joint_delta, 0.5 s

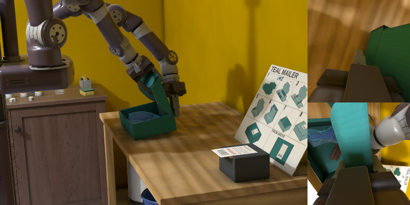R joints -33 -10 97 57 -104 13 39, 470 22 962, 63 15 -76, 77 2 64, 60. L joints -11 59 38 43 37 43 -100, 546 4 848, -1 -42 -91, -99 -11 6, 0. Torso joints 780. Base. Camera -12 -1885 1322, 24 95 -21, 97 -25 -4

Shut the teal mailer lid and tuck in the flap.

R499497501498498500502498 L504502499497501500495501 B500500500
